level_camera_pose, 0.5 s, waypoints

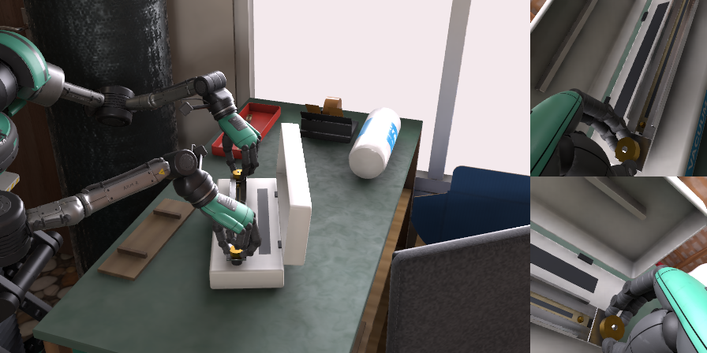R -62 762 1017, -1 100 0, 99 1 -12, 19, tips 13 28 124, 24 62 126, 6 61 125, -10 40 59, -21 40 54. L -67 761 1331, -1 100 0, -76 -1 65, 18, tips 16 -28 124, 24 -64 126, 6 -59 125, -10 -40 60, -21 -40 55. Base. Camera 847, 0 50 86, 100 1 0
R485691504499600500599501488019t500500500i500500500m500500500r500500500l500500500 L483690583499600500424499565018t500500500i500500500m500500500r500500500l500500500 B500500500

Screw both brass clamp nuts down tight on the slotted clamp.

R484690505499600499561500421004t505518495i498489496m500492497r500501498l500502497 L483690583499600500489500599003t501484496i498515495m500508496r500499497l500499498 B499499500
